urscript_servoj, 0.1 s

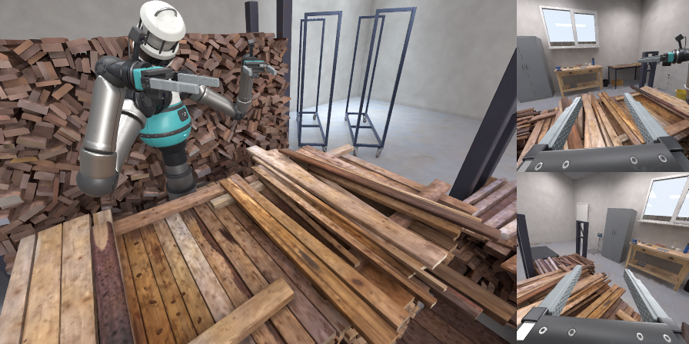R joints 8 58 54 139 -118 83 21, 361 -386 421, 99 -9 -10, -9 -100 4, 80. L joints 42 31 0 128 -93 71 -2, 398 50 386, 44 -90 -7, -90 -44 5, 80. Torso joints 220. Camera 582 -876 510, -20 85 -50, 98 20 -4
servoj([0.1466, 1.0191, 0.9479, 2.4314, -2.0556, 1.4478, 0.3607]) # right
rq_move(0) # right
servoj([0.7250, 0.5445, -0.0076, 2.2303, -1.6146, 1.2315, -0.0390]) # left
rq_move(0) # left
set_torso([0.220])

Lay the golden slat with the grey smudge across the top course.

servoj([0.1151, 1.0141, 0.7795, 2.4378, -2.2425, 1.4164, 0.5154]) # right
